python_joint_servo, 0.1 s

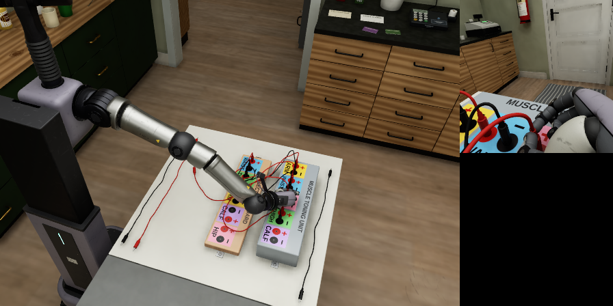R joints 3 81 70 27 -79 55 132, 202 -761 101, 83 11 -55, 14 -99 2, 0, tips 16 30 89, 16 45 91, 6 37 54, -8 36 48. Torso joints 825. Base. Camera -745 -885 1185, 68 25 -69, 35 -94 1
arm.servo_j([0.061, 1.412, 1.221, 0.463, -1.381, 0.964, 2.308])
arm.gripper.move(0.000)
arm.move_thumb(0.016, 0.030, 0.089)
arm.move_index(0.016, 0.045, 0.091)
arm.move_middle(0.006, 0.037, 0.054)
arm.move_ring(-0.008, 0.036, 0.048)
torso.move(0.825)
base.move(0.000, 0.000, 0.000)

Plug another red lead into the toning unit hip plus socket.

arm.servo_j([-0.029, 1.279, 1.199, 0.242, -1.354, 0.953, 2.437])
arm.move_thumb(0.016, 0.035, 0.087)
arm.move_index(0.017, 0.040, 0.089)
arm.move_middle(0.006, 0.038, 0.053)
